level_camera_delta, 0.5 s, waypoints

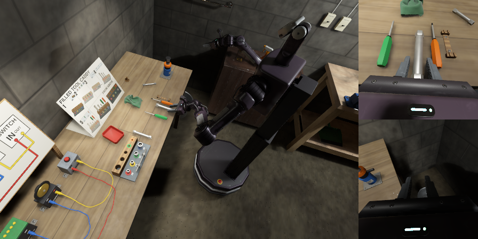R 328 879 1436, -65 56 51, 62 1 78, 30. L 73 1076 905, -78 57 27, 32 0 95, 38. Base. Camera 1100, 10 79 60, 99 -13 0

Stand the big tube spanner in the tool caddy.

L499508500500500500462 B500500500
